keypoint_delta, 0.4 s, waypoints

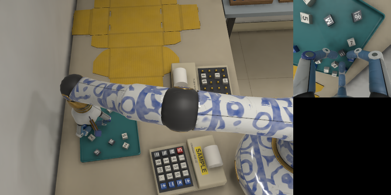R -224 944 410, 0 100 0, -100 0 0, 25, tips 0 -21 132, 18 10 133, -18 10 132. Base. Camera 974, -4 88 48, 100 4 0

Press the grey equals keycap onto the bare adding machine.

R501519502504501500495501500i500500500m500500500 B500500500
